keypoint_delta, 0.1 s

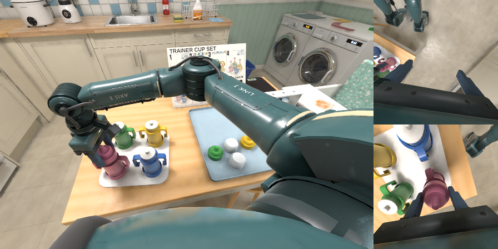R -260 409 275, 1 100 0, -3 0 -100, 60. L -429 158 -73, 0 100 0, -85 0 -53, 110. Base. Head -32 45. Camera 529, 0 71 71, 100 0 0

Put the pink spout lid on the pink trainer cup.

R500506500500501491500501510 L500500500 B500500500
